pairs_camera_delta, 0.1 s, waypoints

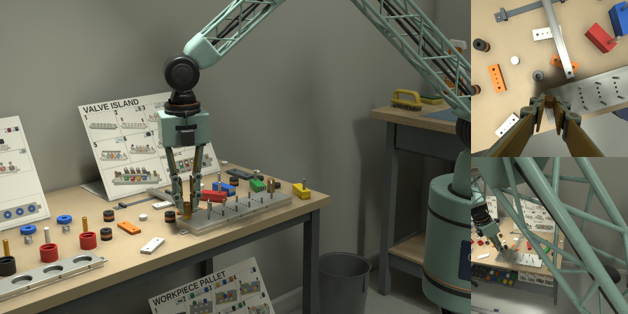R -126 118 1555, 2 96 29, 96 -10 25, 20. Base. Camera 621, -2 -96 -28

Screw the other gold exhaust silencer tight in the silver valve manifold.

position x=+0 y=-1 z=+1 rotation rx=+0.5 ry=+28.1 rz=+8.4 grip=-20 | base forward=+0 left=+0 turn_left=+0.0
